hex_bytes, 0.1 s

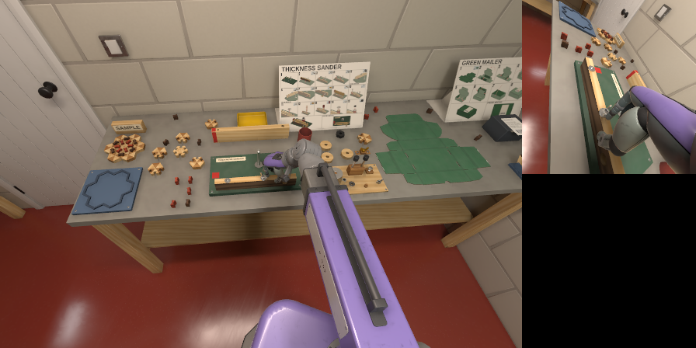R 42 733 541, 1 100 0, -79 1 62, 10, tips 15 27 122, 15 67 122, 7 37 86, -9 32 78, -18 32 70. Base. Camera 829, 0 80 61, 100 0 0

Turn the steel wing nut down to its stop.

7DF8547E380A7F153DE7C800800800800800800800800800800800800800800800800800800
